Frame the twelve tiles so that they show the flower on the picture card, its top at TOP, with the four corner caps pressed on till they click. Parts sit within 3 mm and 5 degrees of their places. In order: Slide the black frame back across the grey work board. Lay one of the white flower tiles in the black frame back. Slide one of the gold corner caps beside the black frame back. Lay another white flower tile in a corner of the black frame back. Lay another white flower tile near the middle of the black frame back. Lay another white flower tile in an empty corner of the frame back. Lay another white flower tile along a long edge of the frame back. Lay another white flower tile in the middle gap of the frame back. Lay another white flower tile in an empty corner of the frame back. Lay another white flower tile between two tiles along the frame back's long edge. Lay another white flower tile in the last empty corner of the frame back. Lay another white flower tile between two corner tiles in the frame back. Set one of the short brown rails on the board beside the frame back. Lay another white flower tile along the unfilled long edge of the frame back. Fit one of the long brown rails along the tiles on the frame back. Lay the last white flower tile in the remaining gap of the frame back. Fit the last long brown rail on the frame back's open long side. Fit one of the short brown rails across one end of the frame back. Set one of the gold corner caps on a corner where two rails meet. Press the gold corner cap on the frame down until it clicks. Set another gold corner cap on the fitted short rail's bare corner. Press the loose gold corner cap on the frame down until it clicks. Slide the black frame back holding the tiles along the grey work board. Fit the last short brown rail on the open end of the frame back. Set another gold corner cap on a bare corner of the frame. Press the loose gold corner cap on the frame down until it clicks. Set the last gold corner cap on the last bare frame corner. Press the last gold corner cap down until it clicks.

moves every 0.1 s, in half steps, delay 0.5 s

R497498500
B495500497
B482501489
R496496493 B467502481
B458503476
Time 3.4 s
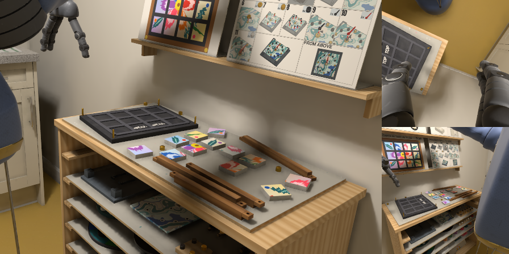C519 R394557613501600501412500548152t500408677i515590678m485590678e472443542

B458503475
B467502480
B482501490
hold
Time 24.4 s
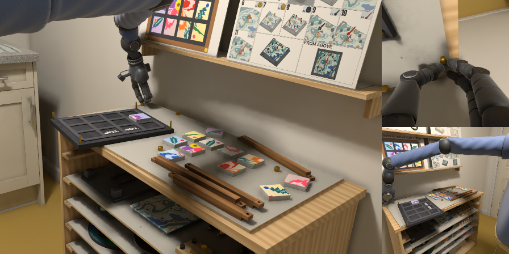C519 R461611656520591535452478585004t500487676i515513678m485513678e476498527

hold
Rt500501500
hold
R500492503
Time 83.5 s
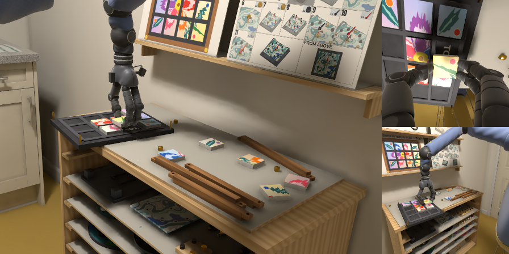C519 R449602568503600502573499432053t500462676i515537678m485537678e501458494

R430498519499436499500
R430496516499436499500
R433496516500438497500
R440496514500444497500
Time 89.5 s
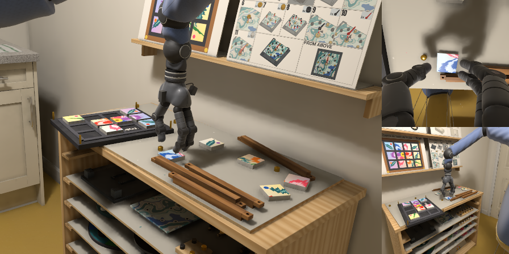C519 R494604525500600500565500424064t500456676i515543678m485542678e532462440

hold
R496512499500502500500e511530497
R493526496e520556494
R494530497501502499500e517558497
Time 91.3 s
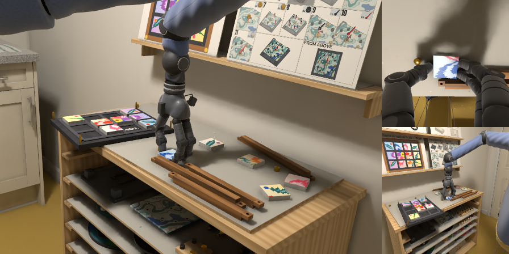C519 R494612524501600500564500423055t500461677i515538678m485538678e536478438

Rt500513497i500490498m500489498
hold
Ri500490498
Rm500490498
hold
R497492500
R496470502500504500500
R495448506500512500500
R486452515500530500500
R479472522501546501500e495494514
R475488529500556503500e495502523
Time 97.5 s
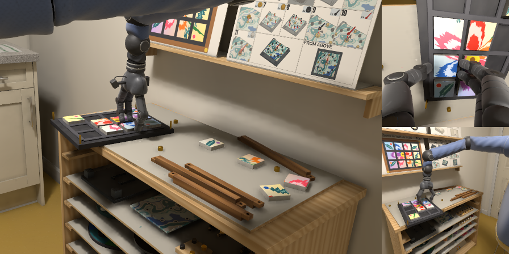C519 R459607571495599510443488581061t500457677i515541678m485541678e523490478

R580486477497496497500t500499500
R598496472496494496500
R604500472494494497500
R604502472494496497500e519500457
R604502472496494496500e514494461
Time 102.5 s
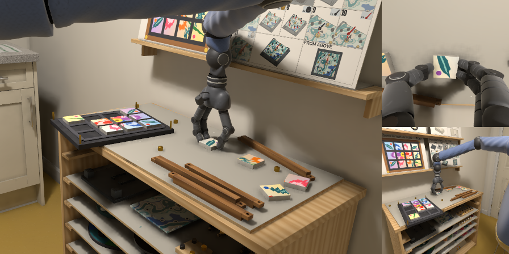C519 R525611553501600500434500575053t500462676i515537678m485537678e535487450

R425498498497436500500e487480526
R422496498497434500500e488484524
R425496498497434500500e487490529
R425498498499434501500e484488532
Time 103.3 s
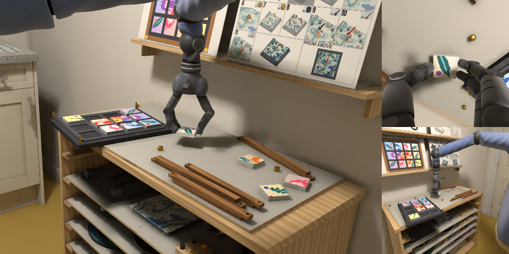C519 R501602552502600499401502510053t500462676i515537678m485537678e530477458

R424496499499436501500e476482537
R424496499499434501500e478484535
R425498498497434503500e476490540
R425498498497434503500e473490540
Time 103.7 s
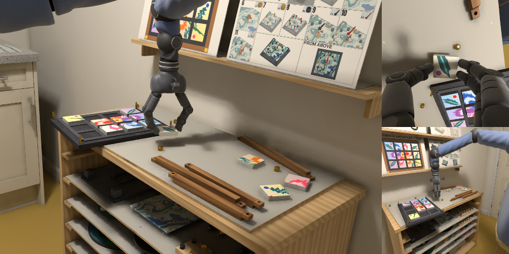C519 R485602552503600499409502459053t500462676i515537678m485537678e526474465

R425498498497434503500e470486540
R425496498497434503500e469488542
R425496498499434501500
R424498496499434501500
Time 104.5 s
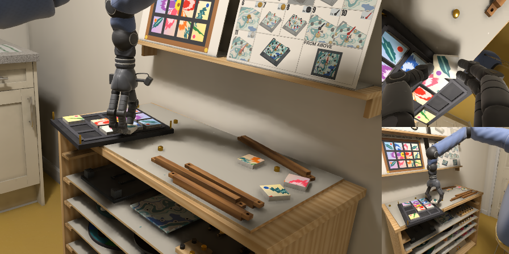C519 R452602552503600497487497401053t500462676i515537678m485537678e512465484

R459496500499466501500
R473496499499478501500
R486498498499488501500
R493498499
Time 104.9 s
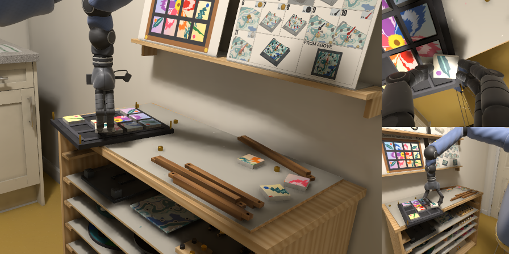C519 R436602551504600497536495407053t500462676i515537678m485537678e503462494

hold
hold
hold
hold
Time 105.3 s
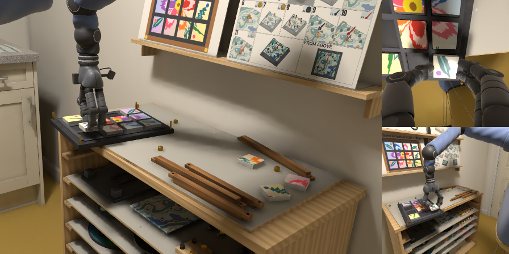C519 R429602551503600496558494418053t500462676i515537678m485537678e499461498

hold
R499508501503500500500
R499516501503502500500
R500518500
R499514499
R497510500
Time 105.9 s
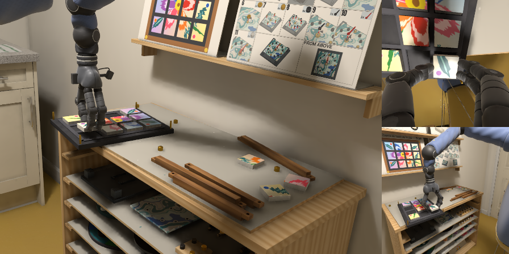C519 R428602551503600496558495419053t500462676i515537678m485537678e499461498

R497506500t500509499i500492499m500492499
R497502500t500503500i500497500m500497500
Rt500499500i500501500m500501500
Rt500498500i500502500m500502500
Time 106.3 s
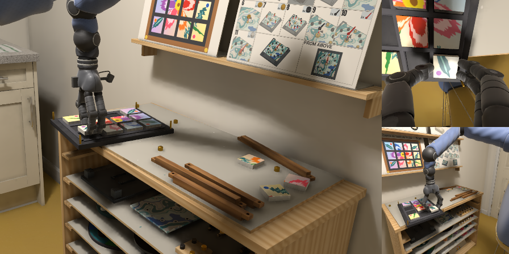C519 R429606551503600497557495418053t500462676i515537678m485537678e500464499

Rt500497500i500503500m500503500
hold
hold
hold
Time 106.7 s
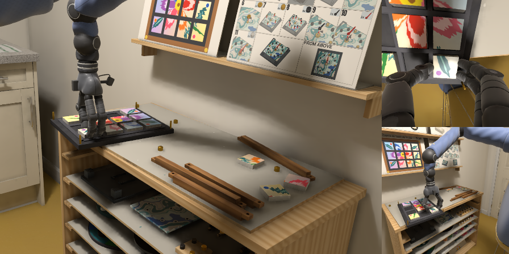C519 R429607551503600497557496418055t500461677i515538678m485538678e500465499

hold
hold
R511478491e511484480
R532460481500502500500t500498500i500502500m500502500e526470455
R563468463501506501500t500498500e550480429
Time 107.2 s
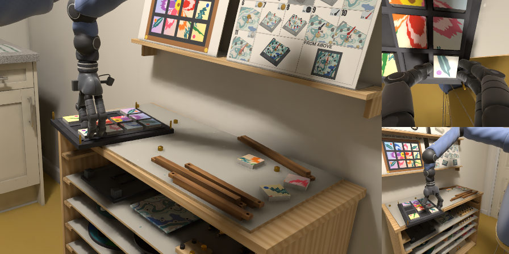C519 R429607551503600497557496418060t500458677i515541678m485541678e500465499

R592488446500508500500t500498500m500502500e568496410
R607498439500508500500e575504397
R609500438500508500500t500499500i500501500e572508392
R609500438500508500500e565506388
R609500438501510499500e558508387
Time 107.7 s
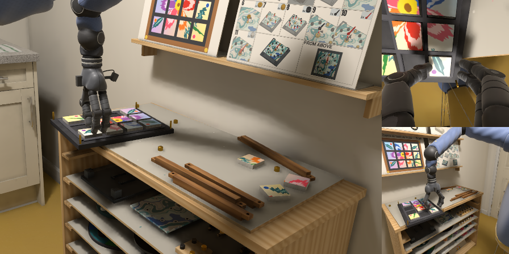C519 R436602547503600497555496417062t500457677i515542678m485542678e506461490

R607498439501510499500e552512384
R607500436500508500500e545516386
R609500438499508499500e541516384
R611500437500508497500e535518384
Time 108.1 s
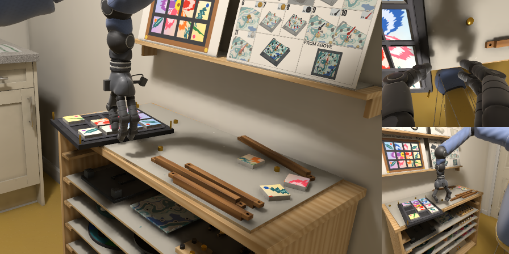C519 R461602533501600498550497414064t500456677i515542678m485542678e522461466

R609500438501508499500e527520387
R609500438500510500500e522522389
R609498438500510500500e515526396
R607498439500508497500e511526401
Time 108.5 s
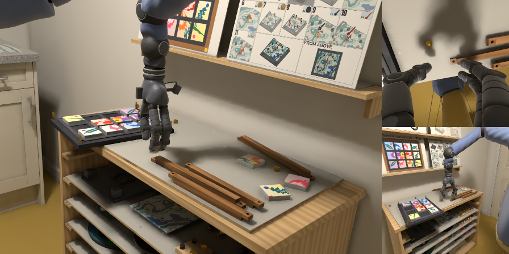C519 R486603519501600498544498410064t500456677i515543678m485542678e532464439

R607500439500508497500e509528406
R604500442500508497500e509544409
R604498442501508499500e509572406
R609500438501510499500e505574411
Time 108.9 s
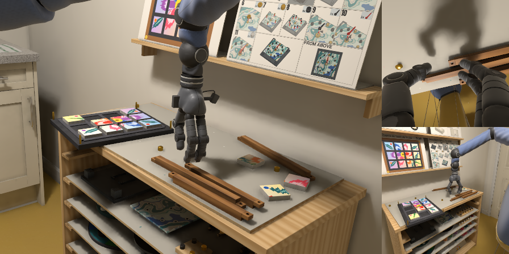C519 R511603505500600499538499407064t500456677i515543678m485542678e537468413

R609500438500510497500
R603498443500508497500
R579498457499506499500
R553496470499504499500
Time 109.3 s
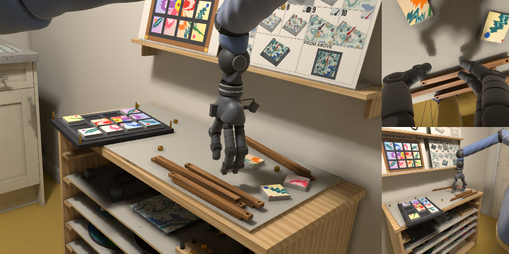C519 R535604492500600500532500405064t500456677i515543678m485542678e539479391

R527496487
R508496494
hold
hold
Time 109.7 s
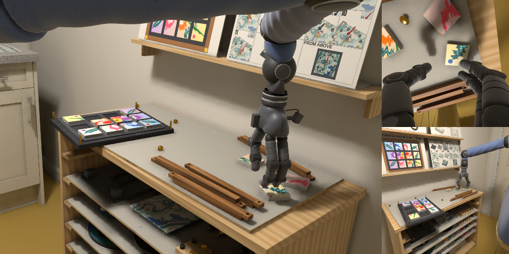C519 R557605479499600500526501403064t500456677i515543678m485542678e538487377

hold
hold
hold
R494510497500502497500
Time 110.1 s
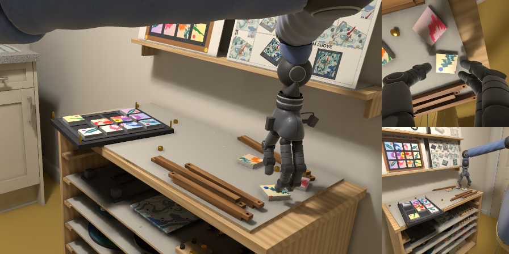C519 R561605477500600500525500403064t500456677i515543678m485542678e538488376

R494522495
R496526496e503520500
R496522499t500501500i500499500m500499500e504526501
R497514500t500504500i500497500m500497500e503516503
R497508500t500501500i500499500m500499500
R497502500i500499500
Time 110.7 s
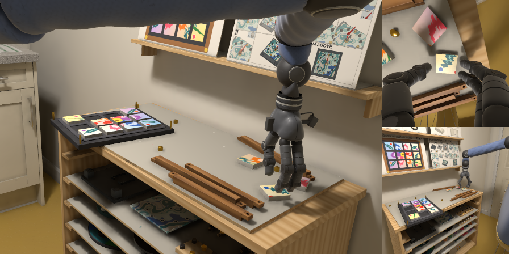C519 R561607477501600500525500403064t500456677i515543678m485542678e538489376

hold
Rt500505500i500496500m500496500
Ri500495500m500495500
Rt500505500i500495500m500495500
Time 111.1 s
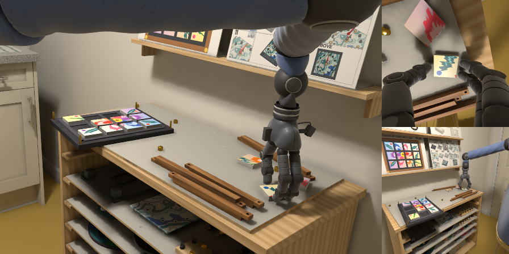C519 R561612476501600500525500403061t500458677i515541678m485541678e539491376

Rt500501500i500499500m500499500
Rt500505499i500497499m500497499
Rt500510498i500493499m500493499
Rt500513497i500491498m500491498
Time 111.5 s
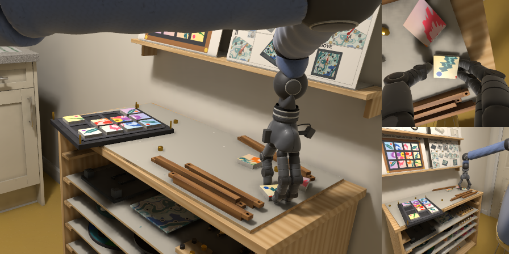C519 R561612476501600500525500403056t500460677i515539678m485539678e539492376

Ri500491498m500491498
Rt500513497i500490498m500490498
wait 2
R490468505500498500500
R478444512500492500500
R447450530501482499500
R419472548500470497500
R401486561499462499500e509476558
R394494565500460500500e508472568
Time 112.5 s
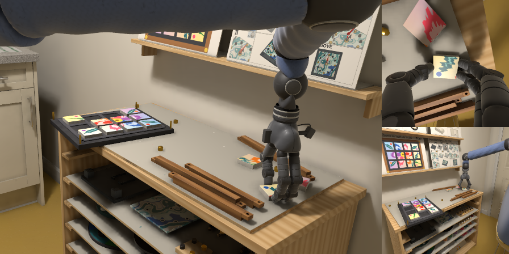C519 R560612476501600500525500403053t500462677i515538678m485538678e539491376

R391496565501460499500e506476572
R393496564501458499500e505480576
R391496565500458500500e504480583
R391496565500460500500e500480591
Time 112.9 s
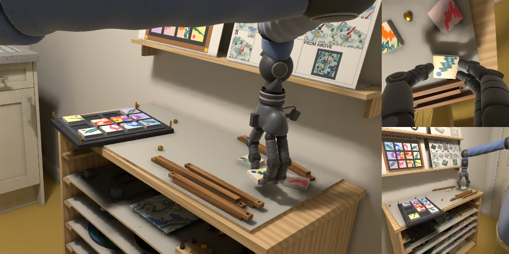C519 R548603485502600501541499409053t500462677i515538678m485538678e540487383

R391496565501458499500e496480595
R391496565501458499500e491480599
R391496565500458500500e486482605
R393496564500460500500e480484608
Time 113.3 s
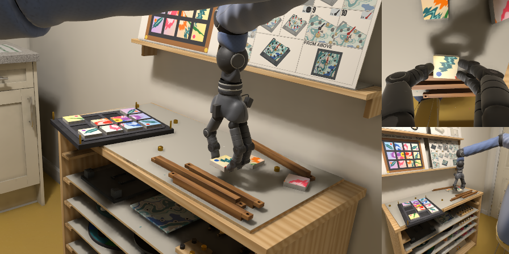C519 R524603499504600501568498426053t500462677i515538678m485538678e540480402

R393496564501460499500e475488611
R393496564501460499500e469488611
R391496565500458497500e464488614
R393494564500458497500e456490613
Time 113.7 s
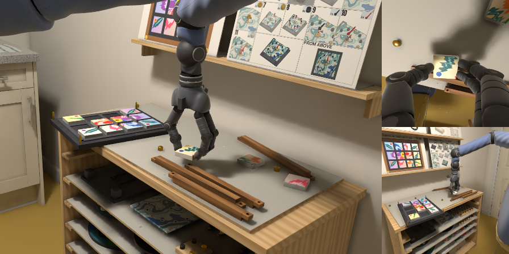C519 R501603514505600502587497451053t500462677i515538678m485538678e538475426

R393496564500460497500e451492610
R393496564499460499500e444492609
R393496564499460499500e438494606
R391496565500458497500e431492605
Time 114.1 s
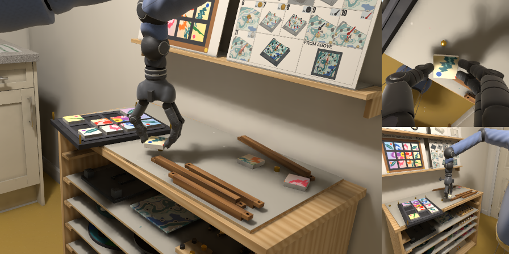C519 R477602529506600504598494481053t500462677i515538678m485538678e530470453

R391496565500458497500
R394494565500460497500
R404496558500464497500
R417498550500468497500
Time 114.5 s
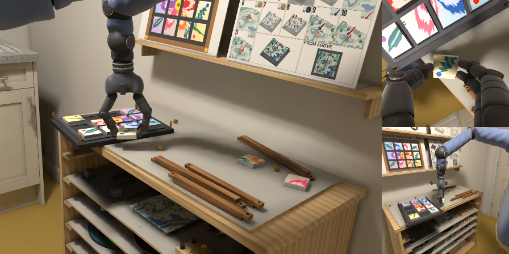C519 R454602543508600504599492513053t500462677i515538678m485538678e516467479

R437498537500476497500
R460496522500484500500e468498528
R479496510500492500500
R492498503
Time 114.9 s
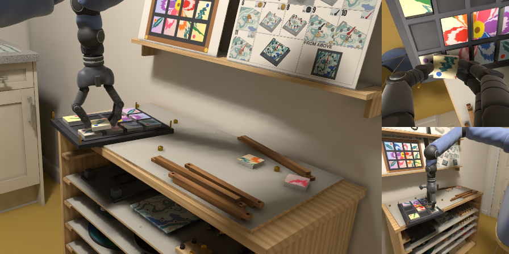C519 R430602558509599506590489543053t500462677i515538678m485538678e499466501

R497498500501500501500
hold
hold
R496498499
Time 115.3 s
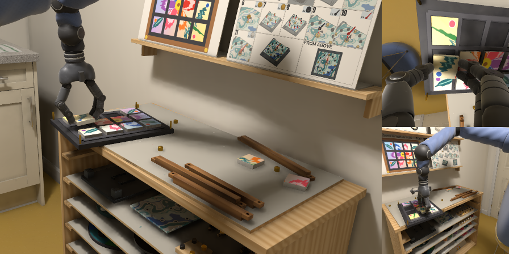C519 R419601565510599506581489557053t500462677i515538678m485538678e490465509

hold
hold
hold
hold
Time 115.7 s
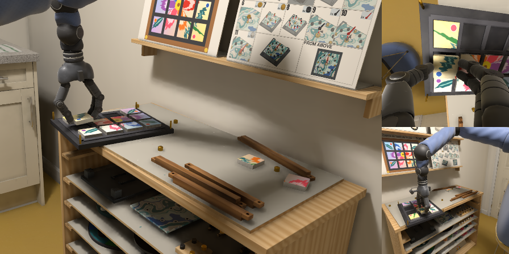C519 R418601566509599507581489557053t500462677i515538678m485538678e490465508

hold
R499500499
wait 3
R496506499500500497500
R494516497
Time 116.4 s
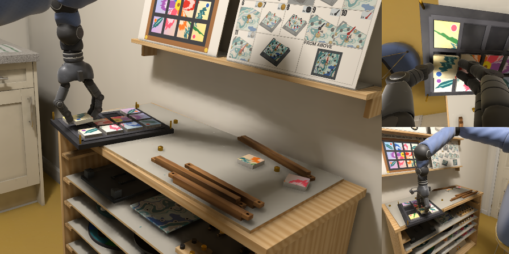C519 R418601565509599507581489557053t500462677i515538678m485538678e490465508

R496518499
R499516499
R499510499
R497506500t500510498i500493499m500493499
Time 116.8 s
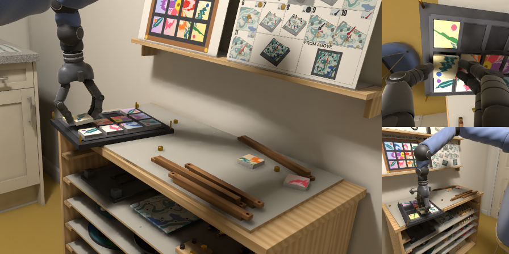C519 R418602565510599507581488557053t500462677i515538678m485538678e490465509

R497502500t500503500i500497500m500497500
Rt500499500i500501500m500501500
Rt500498500i500502500m500502500
Rt500496500i500503500m500503500
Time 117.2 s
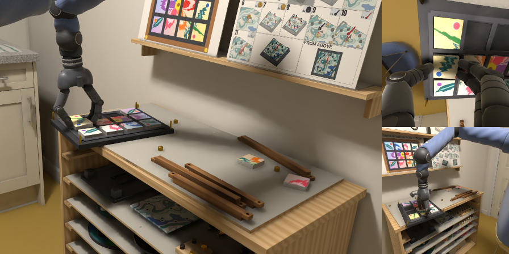C519 R418606565510599507581488557053t500462677i515538678m485538678e489468510

hold
hold
Rt500497501
Rt500497500i500502499m500502499
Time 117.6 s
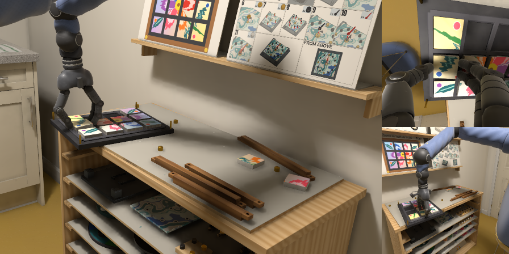C519 R418607565510599507581488557056t500461676i515540678m485540678e489469511

hold
Rm500502500
Ri500502500m500501500
hold
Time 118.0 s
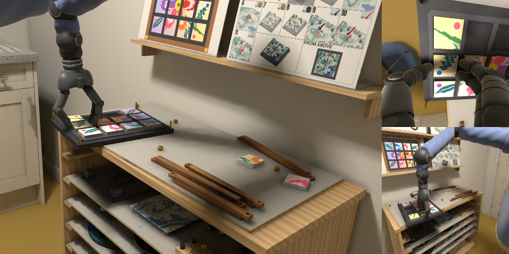C519 R418607565510599507581488557061t500458677i515541678m485541678e489469511

R499496499i500501501m500500501
R504478493500506500500
R514460483500516503500t500503501i500497501m500497501
R536466471497532506500t500512500i500488500m500488500
R558486459497546509500i500488500m500488500
R574498448496556510500t500513500i500488500m500487500e581518423
R582498443493562510500t500512500i500487500m500487500e582520413
R585498442492566509500t500512500i500488500m500487500e581524409
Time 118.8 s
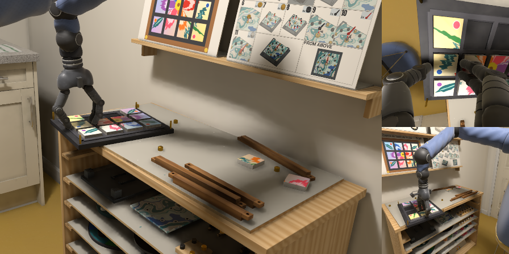C519 R419604564510599506583488554063t500457676i515543678m485542678e492466507

R582498443492566509500t500502499i500498499m500497499e577526404
R582498443490564507500t500506498i500495498m500495498e568524405
R585498442489564506500t500501500i500499500m500498500e560522405
R585498442486564506500t500506499i500495499m500495499e554522405
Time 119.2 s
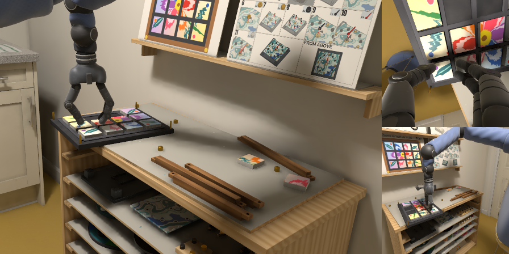C519 R433601554504600502598495520037t500470677i515530678m485529678e509469491

R585498442485564505500t500508498i500493499m500493499e548520405
R583498444484564502500t500501501i500498501m500499501
R583498444483564500500t500500501i500500501m500499500
R583498444482564499500t500503499i500497499m500497499
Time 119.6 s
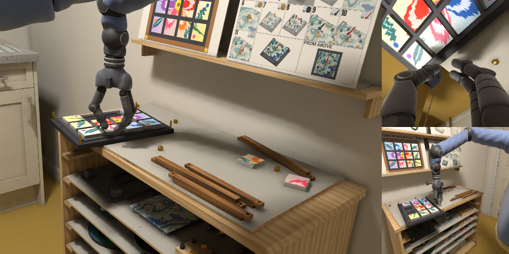C519 R452601541496600495595502470021t500478676i515522677m485521677e524473469

R585498442482562499500t500498501i500500501m500502500e525516421
R582498443480562498500i500500501e519506427
R582498443477562498500i500502501e510490443
R585498442476562496500e507488449
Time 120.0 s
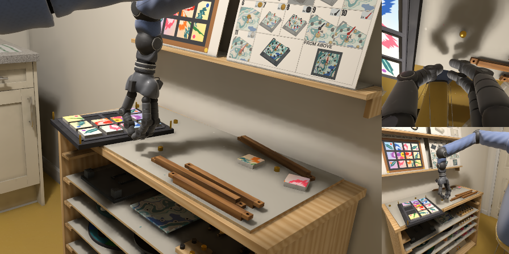C519 R472601528488599489569500428011t500483675i515518677m485516678e534478448

R583498444477560495500e507502452
R585498442476560494500e507512457
R585498442473560494500e503498467
R585498442471560492500e498486484
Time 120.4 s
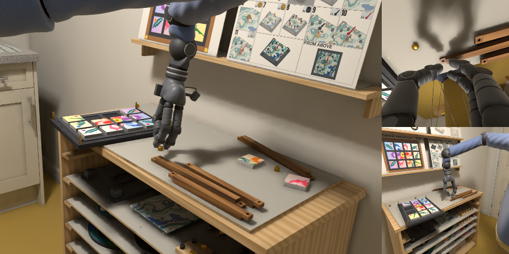C519 R491601515481596482526488404014t500481676i515518678m485517677e538479432

R582498445471556489500e500494489
R572498450474550489500e500498494
R560500457477542492500e496486507
R540502469483528495500e496488513
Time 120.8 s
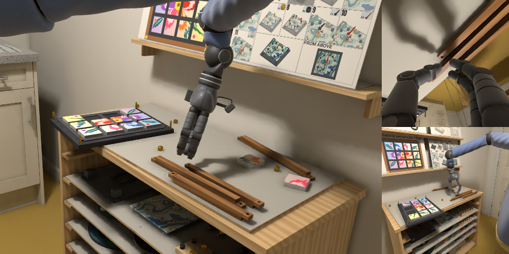C519 R510602502473593476479470407015t500481677i515518678m485518678e540479420

R522502480489518495500e499500510
R510500490
R501498496497502497500
R499498499
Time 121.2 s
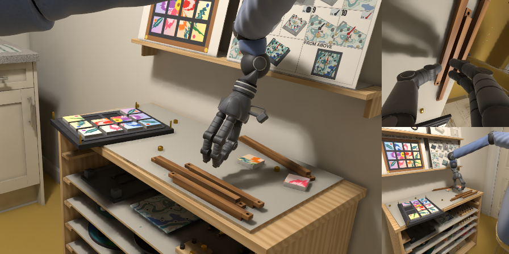C519 R527602490466590471443456431015t500481677i515518678m485518678e539476417

hold
hold
hold
hold
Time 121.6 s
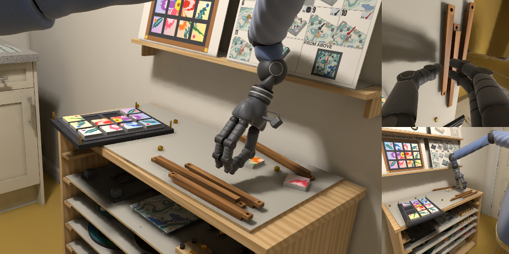C519 R532603486465588469434453442015t500481677i515518678m485518678e539476418

hold
hold
R496496502
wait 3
R488510492501500501500
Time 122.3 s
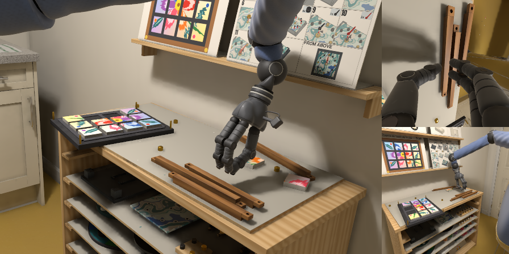C519 R532603486465588468433453442015t500481677i515518678m485518678e539476418

R483524486501502501500
R484528485501502501500
R487522490
R490514493
